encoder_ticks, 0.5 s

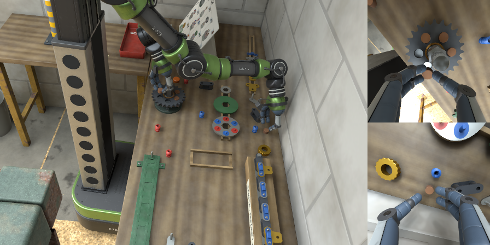R joints -21 32 51 -40 -81 -90, 644 -77 873, 0 0 -100, -46 89 0, 27, tips 0 -22 146, 12 21 147, -12 21 147. L joints -75 -28 128 -27 -70 -137, 194 -12 925, 1 0 -100, 83 -56 0, 13, tips 0 15 145, 12 -14 147, -12 -16 146. Torso joints 730. Base. Camera 341 -1113 1894, -2 69 -72, 99 12 8
1806,2415,2628,1589,1128,1022,27,0,-22,146,12,21,147,-12,21,147,1194,1730,3509,1741,1248,491,13,0,15,145,12,-14,147,-12,-16,146,730,0,0,2048

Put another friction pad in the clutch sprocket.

1806,2416,2628,1589,1128,1022,27,0,-22,146,12,22,147,-12,21,147,1197,1728,3472,1738,1285,508,0,0,8,142,12,-7,145,-12,-11,144,730,0,0,2048
